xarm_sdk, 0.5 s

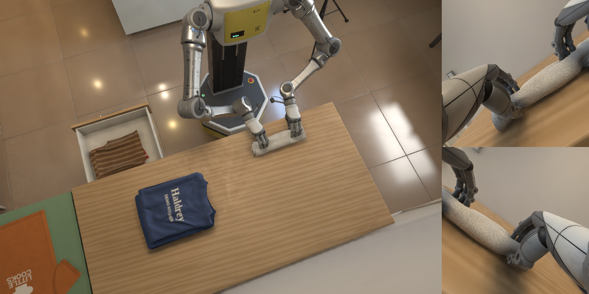R 600 -55 832, 63 9 -77, 76 9 64, 36, tips 14 24 134, 25 76 136, 7 76 136, -12 76 132. L 594 115 831, 63 -8 -78, -77 9 -63, 37, tips 14 -26 135, 25 -79 136, 6 -78 136, -12 -79 131. Base. Camera 1081 -469 2459, -31 11 -94, 33 94 0
right.set_servo_cartesian([600.4, -55.4, 831.7, 140.4, -0.6, 97.4])
right.set_gripper_position(291)
right.move_thumb(14.2, 24.2, 134.1)
right.move_index(25.3, 75.7, 135.7)
right.move_middle(6.6, 76.1, 135.7)
right.move_ring(-11.6, 75.8, 131.5)
left.set_servo_cartesian([594.2, 114.6, 831.1, -140.8, -0.6, -96.9])
left.set_gripper_position(301)
left.move_thumb(14.4, -25.6, 134.6)
left.move_index(25.3, -78.6, 135.6)
left.move_middle(6.4, -78.4, 135.6)
left.move_ring(-11.6, -79.0, 131.5)
base.move(0.0, 0.0, 0.0)

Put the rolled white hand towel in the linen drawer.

right.set_servo_cartesian([601.1, -55.5, 826.0, 136.8, -0.3, 97.5])
right.set_gripper_position(46)
right.move_thumb(15.8, 35.2, 134.0)
right.move_index(25.3, 65.1, 135.9)
right.move_middle(6.6, 65.9, 135.9)
right.move_ring(-11.5, 64.9, 131.6)
left.set_servo_cartesian([594.6, 115.3, 826.1, -137.4, 0.0, -96.9])
left.set_gripper_position(113)
left.move_thumb(16.3, -38.0, 132.8)
left.move_index(24.2, -64.9, 134.6)
left.move_middle(6.5, -67.2, 135.4)
left.move_ring(-11.6, -64.5, 131.7)
base.move(0.1, -0.1, 0.0)
